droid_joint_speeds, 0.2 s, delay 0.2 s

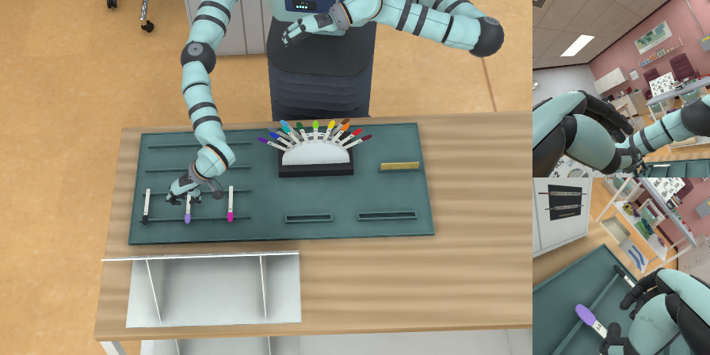R joints 86 30 -73 39 86 -111 143, 682 -269 55, 2 -1 -100, 20 -98 2, 10, tips 14 23 91, 15 56 91, 5 36 62. L joints 91 63 -47 137 71 -52 91, 384 -33 367, 12 -67 -74, -63 52 -57, 16, tips 13 -25 104, 20 -53 105, 5 -53 105. Torso joints 215. Base. Camera 1625 192 1605, -56 -14 -82, -17 98 -6

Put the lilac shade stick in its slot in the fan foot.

[0.01, -0.05, 0.00, -0.11, -0.02, 0.03, -0.05, 0.87, 0.000, 0.000, 0.000, 0.000, 0.000, 0.000, 0.000, 0.000, 0.000, 0.00, 0.01, 0.00, 0.00, 0.00, 0.01, -0.01, 0.81, 0.000, 0.000, 0.000, 0.000, 0.000, 0.000, 0.000, 0.000, 0.000, 0.000, 0.000, 0.000, 0.00]
